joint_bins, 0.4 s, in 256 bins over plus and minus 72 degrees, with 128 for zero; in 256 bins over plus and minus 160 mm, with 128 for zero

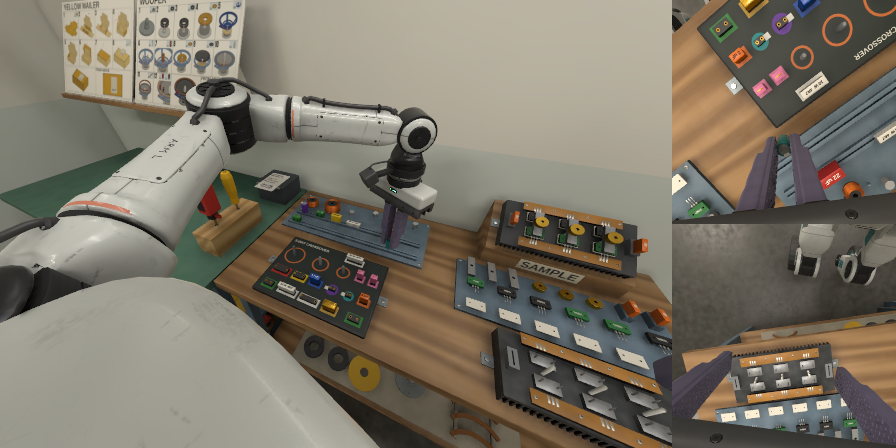R joints 125 47 -99 109 -62 98 -118, 392 -202 235, 0 0 -100, 0 100 0, 128. L joints 105 39 -105 89 101 -84 36, 515 214 92, 1 0 -100, 21 98 1, 16. Torso joints 352. Base. Head 41 40. Camera 134 56 472, 58 50 -64, 66 -75 0

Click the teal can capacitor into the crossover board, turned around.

128 128 128 128 128 128 128 255 137 143 122 160 128 131 214 0 127 128 128 128 128 128
